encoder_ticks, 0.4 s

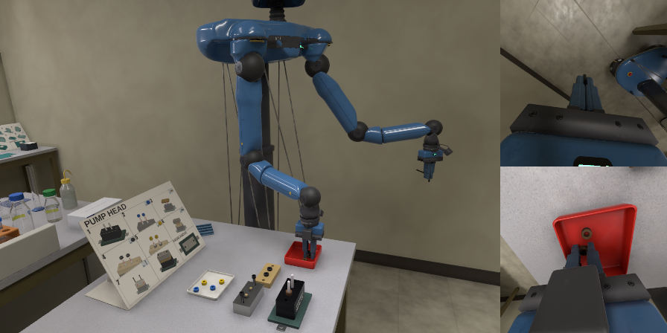R joints 3 -8 89 0 -81 63, 375 -234 21, 0 0 -100, -92 -39 0, 17. L joints 31 26 73 0 -99 116, 520 480 177, 0 0 -100, -55 -84 0, 5. Torso joints 790. Base. Camera 1031 -1117 659, -71 66 -26, 69 73 -4
2087,1959,3062,2046,1122,2769,17,2402,2346,2882,2050,916,3366,5,790,0,0,2048

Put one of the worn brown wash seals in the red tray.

2087,1958,3056,2047,1133,2769,32,2402,2346,2882,2050,916,3366,0,790,0,0,2048
